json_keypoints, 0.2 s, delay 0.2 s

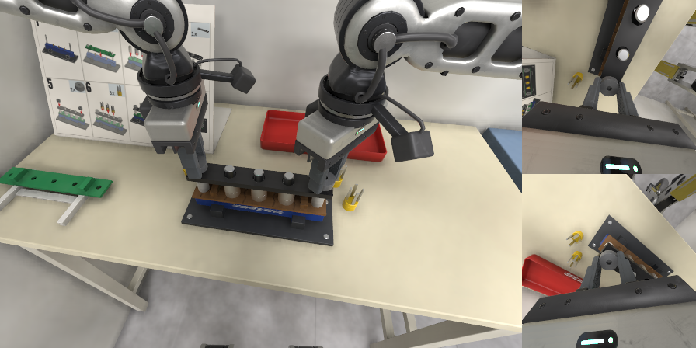R 351 -92 972, 0 0 -100, -67 74 0, 29. L 381 109 972, 0 0 -100, -100 0 0, 29. Base. Head 1 49. Camera 118 1 1250, 65 1 -76, 1 -100 0
{"right": {"points": [351.2, -92.5, 1092.3, 367.7, -110.5, 972.4, 334.8, -74.4, 972.3]}, "left": {"points": [381.0, 109.5, 1092.0, 356.2, 109.3, 972.1, 404.9, 109.5, 971.9]}, "base": [0.0, 0.0, 0.000], "head": [0.014, 0.857]}

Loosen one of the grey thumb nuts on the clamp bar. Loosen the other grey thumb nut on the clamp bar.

{"right": {"points": [351.2, -92.8, 1095.3, 371.8, -115.2, 975.3, 330.8, -70.3, 975.3]}, "left": {"points": [380.4, 109.3, 1094.4, 350.0, 109.1, 974.4, 410.6, 109.0, 974.3]}}
